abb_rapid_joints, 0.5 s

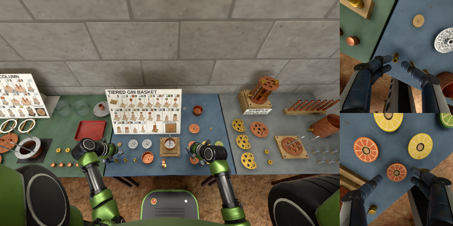R joints -8 -25 116 27 -60 135, 342 -142 47, -1 -1 -100, -70 -72 1, 60, tips 0 -39 145, 12 38 147, -12 38 147. L joints 31 -17 112 37 -97 89, 337 306 58, -2 5 -100, 43 -90 -5, 19, tips 0 19 145, 12 -17 147, -12 -18 147. Torso joints 741. Base. Head 0 58. Camera 100 0 912, 53 0 -85, 0 -100 0
T_ROB_R: MoveAbsJ [-7.9,-25.3,115.5,26.8,-60.3,134.9], vmax, fine, tool0;
T_ROB_R: g_MoveTo 60.4;
T_ROB_R: Set_thumb [0.0,-39.2,145.3];
T_ROB_R: Set_index [11.5,38.3,146.8];
T_ROB_R: Set_middle [-11.5,38.4,146.9];
T_ROB_L: MoveAbsJ [30.9,-17.3,112.2,37.1,-97.1,88.5], vmax, fine, tool0;
T_ROB_L: g_MoveTo 19.2;
T_ROB_L: Set_thumb [0.0,18.8,145.3];
T_ROB_L: Set_index [11.5,-17.3,146.8];
T_ROB_L: Set_middle [-11.5,-17.6,146.5];
Set_torso [741.0];
Set_base [0.0,0.0,0.0];
Set_head [0.0,58.0];

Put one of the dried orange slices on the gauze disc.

T_ROB_R: g_MoveTo 60.9;
T_ROB_R: Set_thumb [0.0,-40.2,145.3];
T_ROB_R: Set_index [11.5,38.9,146.8];
T_ROB_R: Set_middle [-11.5,39.0,146.9];
T_ROB_L: MoveAbsJ [30.6,-17.2,109.1,37.0,-94.3,87.3], vmax, fine, tool0;
T_ROB_L: g_MoveTo 12.8;
T_ROB_L: Set_thumb [0.0,14.7,144.1];
T_ROB_L: Set_index [11.5,-13.2,145.6];
T_ROB_L: Set_middle [-11.5,-13.7,145.3];
Set_base [0.1,-0.1,0.0];
